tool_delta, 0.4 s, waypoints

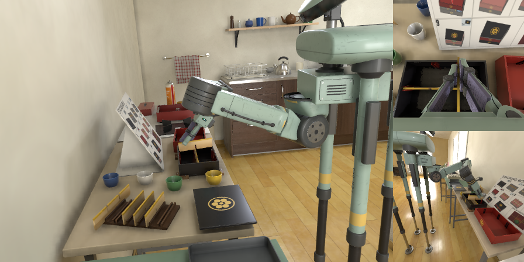R -71 395 1216, -64 77 -6, -9 0 100, 3. Base. Camera 1290, -2 28 96, 100 7 0

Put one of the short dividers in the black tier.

R498500507500500500497 B500500500
